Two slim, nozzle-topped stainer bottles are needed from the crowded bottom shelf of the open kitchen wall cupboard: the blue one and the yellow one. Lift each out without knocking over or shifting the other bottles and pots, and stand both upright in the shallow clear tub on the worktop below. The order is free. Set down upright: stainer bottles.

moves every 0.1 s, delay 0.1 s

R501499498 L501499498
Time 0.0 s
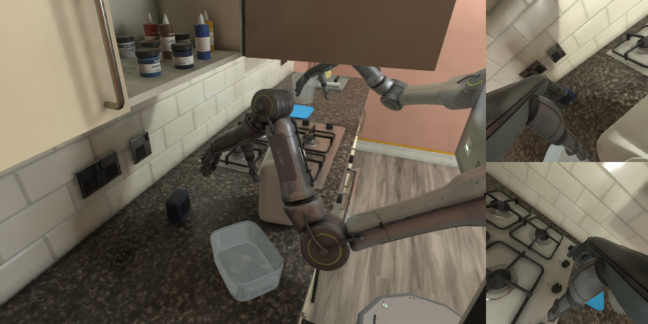C530 R581610597500600500409500542114t518487647i525624648m505625649r485625645l467623622e673607579 L492611429500600500591500458114t518513647i525376648m505375649r485375645l467377622e546623374

Lm500502500
Li498500500m500523498r500513501l500503501
Li495500500m500552482r500549492l502526508
R501498499 Li494500499m502564454r502570465l507563495
Li495500499m503546449r503559437l509572462
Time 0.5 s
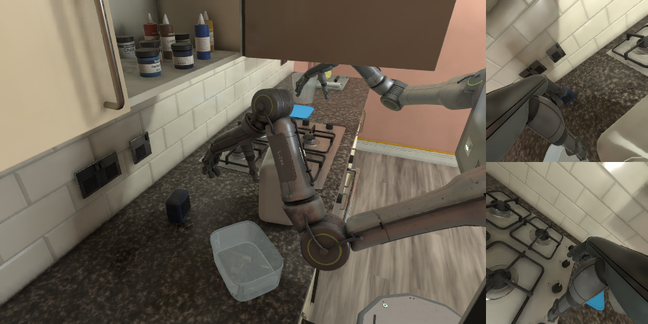C530 R581610597500600500409500542114t518487647i525624648m505625649r485625645l467623622e673607579 L492611428500600500591500458092t518513647i521376648m505428629r485425635l469408630e546623374

Lm502520464r503528445l505545445
Lr501505470l502513455
Lm500502492l500498484
Lm500500494r500500498l501500498
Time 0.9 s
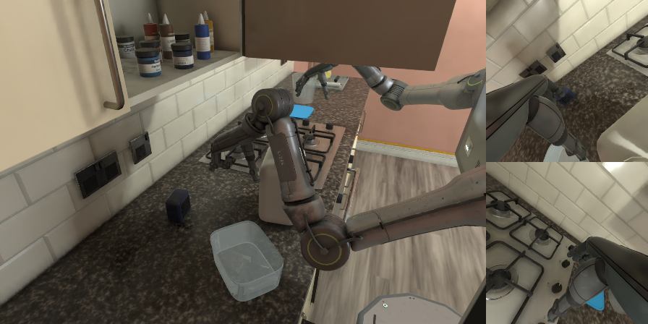C530 R581610597500600500409500542114t518487647i525624648m505625649r485625645l467623622e673607579 L492611428500600500591500458083t518513647i518376647m507448593r488452580l474454574e546622374

Lr500500499l501500498
R501496498 L500497499
R501491498e495495498 L500492499r500500499e500493502
R501484498e495487498 L501485499l500500498e500486502
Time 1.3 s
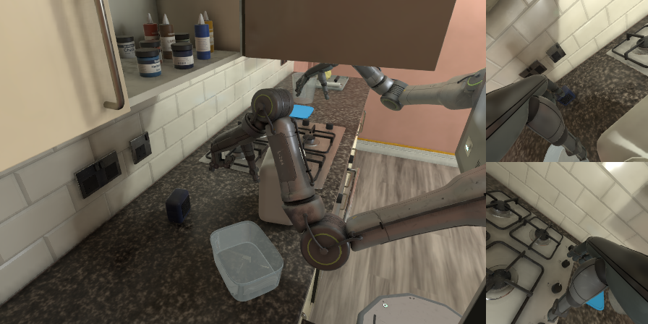C530 R581610597500600500409500542114t518487647i525624648m505625649r485625645l467623622e673606580 L492610429500600500591500458083t518513647i518376647m507448588r488452579l475454572e546622374

R500476498e495479498 L501476498e500478501
R501468498e495473499 L501469498e499471501
R501464498e494470499 L501465498e498467502
R501465499e494470499 L501466498e498468502
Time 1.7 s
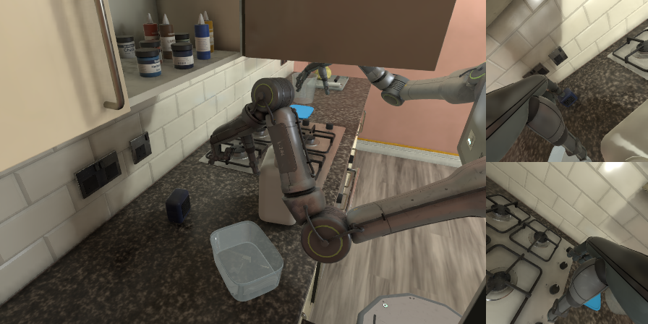C530 R581602597500600500409500542114t518487647i525624648m505625649r485625645l467623622e673599580 L492602429500600500591500458083t518513647i518376647m507448588r488452579l475454571e546614375

R500469499e495472498 L501469499e500470502
R500469499e495472498 L501470498e500470501
R500468498e495472498 L501469499e500470501
R501469498e496472498 L501470498e500471501
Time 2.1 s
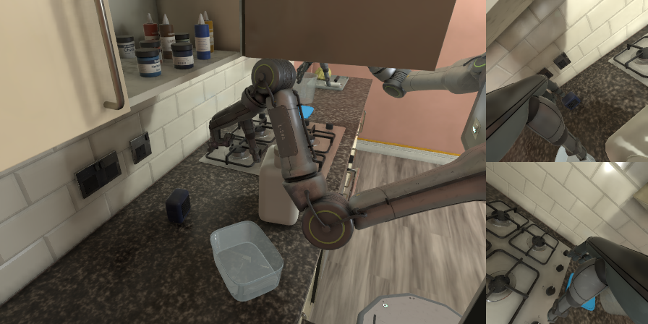C530 R581593597500600500409500542114t518487647i525624648m505625649r485625645l467623622e673589580 L492593429500600500591500458083t518513647i518376647m507448588r488452579l475454571e546605375

R501469498e496473498 L501470498e500471501
R501470498e496473498 L500471498e500471501
R501469499e496472498 L500470498e500470501
R501469499e496472498 L500469498e500470501
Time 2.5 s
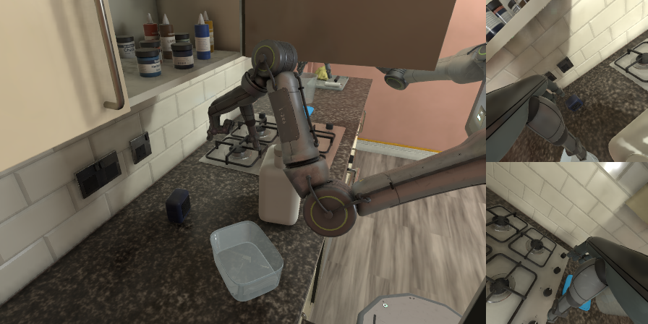C530 R581584597500600500409500542114t518487647i525624648m505625649r485625645l467623622e673581580 L492584429500600500591500458083t518513647i518376647m507448588r488452579l475454571e546596375

R501469499e496472498 L501470498e501471501
R501469498e495472498 L501469498e500470502
R501470498e496473498 L501471499e501472502
R501474498e497476497 L501475499e503475501
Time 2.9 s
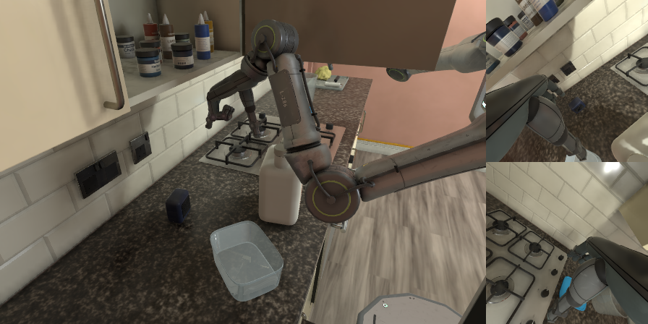C530 R581575597500600500409500542114t518487647i525624648m505625649r485625645l467623622e673572580 L492575428500600500591500458083t518513647i518376647m507448588r488452579l475454571e546587374

R501482498e497483497 L501482499e503481501
hold
hold
hold
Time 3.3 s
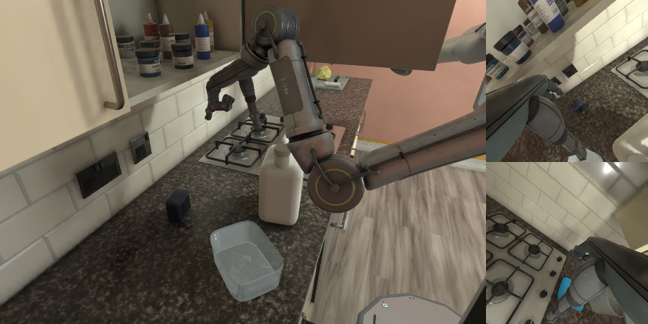C530 R581571597500600500409500542114t518487647i525624648m505625649r485625645l467623622e673567579 L492571429500600500591500458083t518513647i518376647m507448588r488452579l475454571e546583374

hold
hold
R501497498
hold
hold
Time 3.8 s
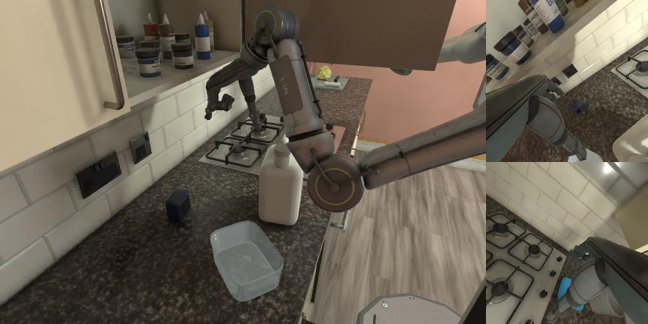C530 R581571597500600500409500542114t518487647i525624648m505625649r485625645l467623622e673567579 L492571429500600500591500458083t518513647i518376647m507448588r488452579l475454571e546583374

hold
hold
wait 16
L503502496505499502500t500499500i500504501
L507505495510499505500t500496501i500510502
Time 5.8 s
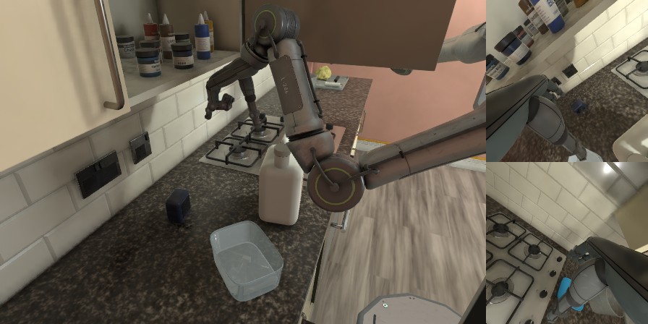C530 R581570597500600500409500542114t518487647i525624648m505625649r485625645l467623622e673567579 L492571429500600500591500458082t518513647i518377648m507448588r488452579l475454571e546583374

L515504493518498507500t500493501i500513502
R501498498 L523498493524497509500t500491501i500513501
L529480497530495508500t500490500i500512500
L531462501533494506500t500489500i500511500
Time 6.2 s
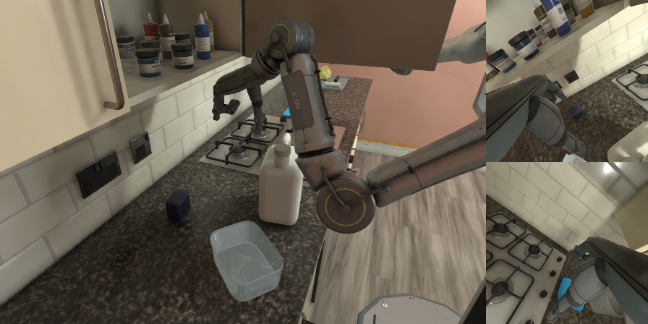C530 R581570597500600500409500542114t518487647i525624648m505625649r485625645l467623622e673567579 L497570428491597521591516463064t518502648i518394649m507448588r488452579l475454571e551591363

L524444507531493503500t500489500i500510500
L514434511527491499500t500489500i500510500
L503428514522490496500t500489500i500504500
L494426515518488493500t500489500i500505500
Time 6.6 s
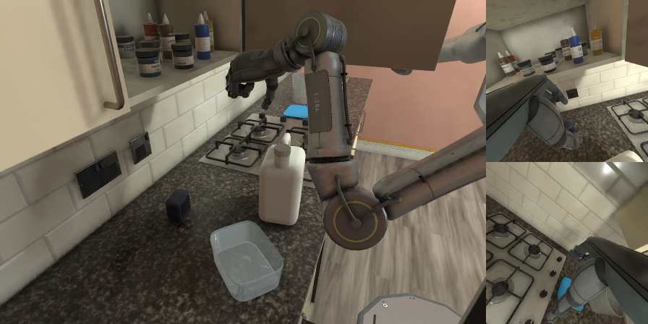C530 R581570597500600500409500542114t518487647i525624648m505625649r485625645l467623622e673567579 L502552432486587548594527478044t518489648i518405649m507448588r488452579l475454571e547586357

L488426515515487490500t500499500i500504500
L485426516514487487500t500490499i501515498m500500498r500499498l500500498
L484432516512487485500t500499500i500501500m501500500r500499500l501500500
L484439516510488484500t500496500m500500501r500500501
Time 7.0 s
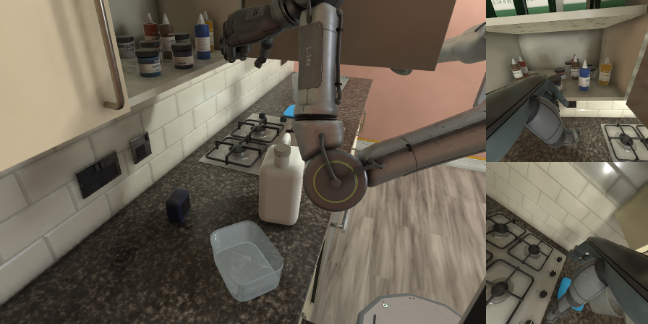C530 R581570597500600500409500542114t518487647i525624648m505625649r485625645l467623622e673567579 L498530438489580559598517494031t518480648i519415649m507448587r488452578l475454570e538568365

L486453515508490484500l500500501
L489465513506492486500
L493479508504494491500
L497489503502497495500
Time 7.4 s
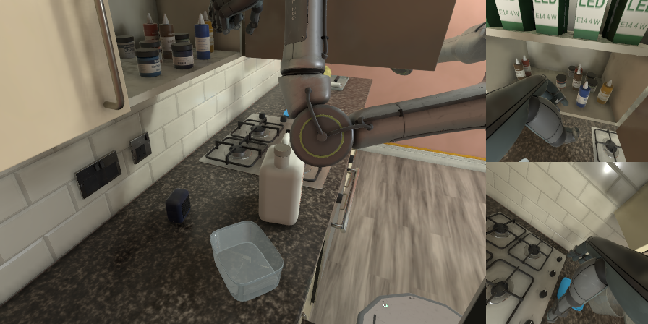C530 R581570597500600500409500542114t518487647i525624648m505625649r485625645l467623622e673567579 L494518443496577564600502504034t518480648i518409649m507448589r488452579l474454571e534554372

hold
hold
hold
hold
hold
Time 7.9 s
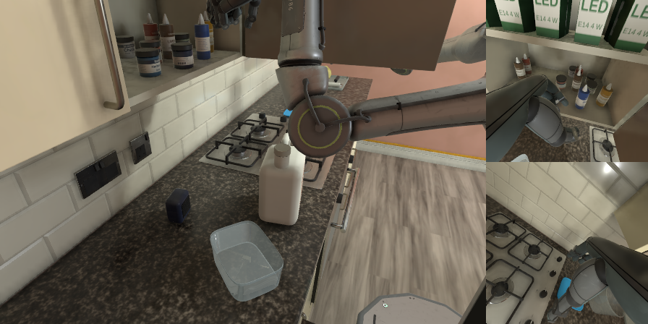C530 R581570597500600500409500542114t518487647i525624648m505625649r485625645l467623622e673567579 L494517444496577564600500505034t518480648i518409649m507448589r488452579l474454571e534552373

hold
L501499497
L502498496
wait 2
L501499498
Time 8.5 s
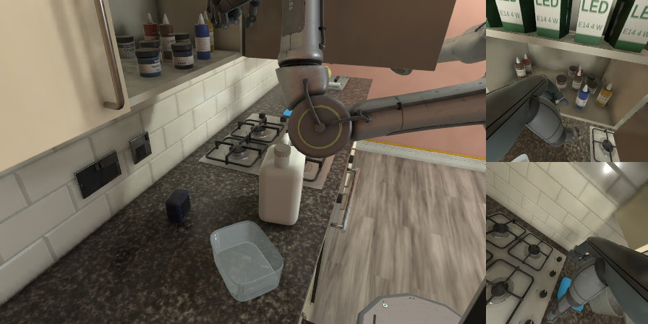C530 R581570597500600500409500542114t518487647i525624648m505625649r485625645l467623622e673567579 L494517443496576564600500505034t518480648i518409649m507448589r488452579l474454571e534552373

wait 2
L493502505501498500500
L485504511501496500500
L475507519501493500500
L469508525501491500500
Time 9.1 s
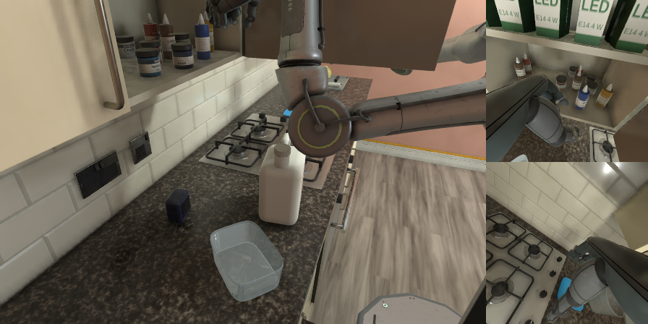C530 R581570597500600500409500542114t518487647i525624648m505625649r485625645l467623622e673567579 L492517445495576565600500507034t518480648i518409649m507448589r488452579l474454571e534553376

L467510528500489500500
L467509529500488500500
L471507527500489500500
L475504526500491501500t500497500i500502500
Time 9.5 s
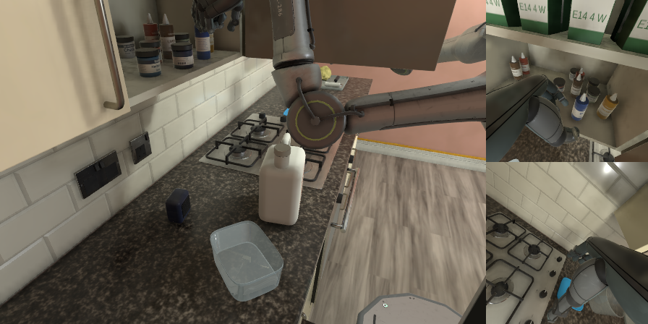C530 R581571597500600500409500542114t518487647i525624648m505625649r485625645l467623622e673567579 L481520454489576564598499518034t518480648i518409649m507448589r488452579l474454571e537553388

L479503523500494501500t500499500i500501500
L483501520t500491499i500509499m500500498r500500498l501500499
L489500513t500499500i500502500m500500499r500500499l501500500
Lt500497500i500503500
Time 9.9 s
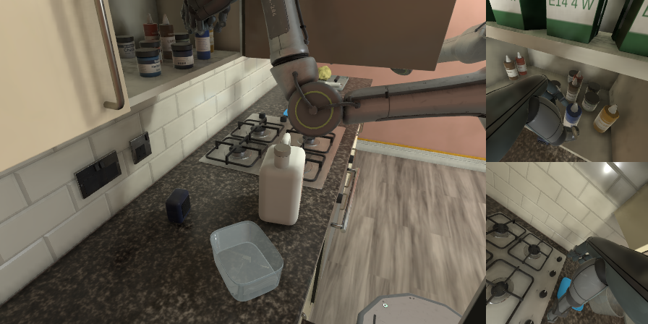C530 R581570597500600500409500542114t518487647i525624648m505625649r485625645l467623622e673567579 L474522462485576563597499523027t518475648i518413649m507448588r488452578l475454570e538551395

Lt500488498i501512498m500500498r500500498l500500498
L500498499t499500500i500501500m500500501r500500501l500500501
Li499498500r500500501l500500501
Lt500506501i499494501
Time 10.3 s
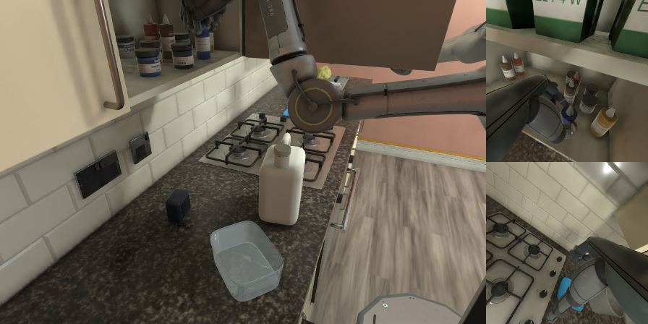C530 R581570597500600500409500542114t518487647i525624648m505625649r485625645l467623622e673567579 L473522463485576563597500524021t518471647i519417649m507448587r488452578l475454570e538551396

Li499497500
Li500499500
Lt500496500i500504500
L501500497t500494500i500508500
Lt500494500i500510500
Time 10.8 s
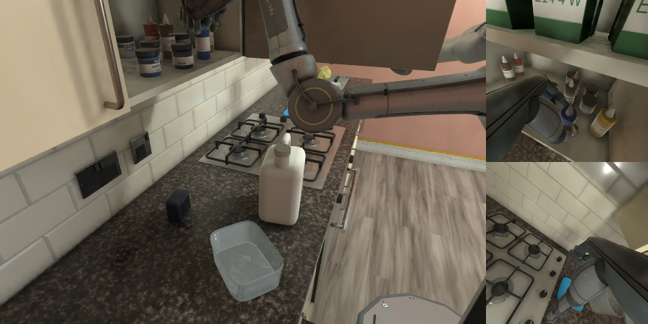C530 R581570597500600500409500542114t518487647i525624648m505625649r485625645l467623622e673567579 L473522463485576563597500524022t518473648i518416649m507448588r488452579l475454571e539551396

Lt500495500i500506500
Lt500499500i500502500
Lt500494498i500505498m500500499r500500499l500500499
Lt501489497i501511497m500500496r500500496l501500497
Lt501486496i502513496
Lm500500496r500500496l501499497
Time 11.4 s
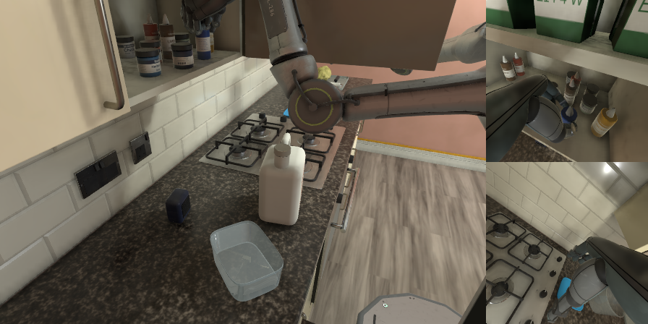C530 R581570597500600500409500542114t518487647i525624648m505625649r485625645l467623622e673567579 L473522463485576563597500524018t518470648i518421649m507448586r488452576l475454569e538551396

Lt501487497i502513497m500500496r500500497l501499497
Lm500500496r500500497l501499497
Lm500500496r500500497l500499497
Lm500500496r500499497l500500497
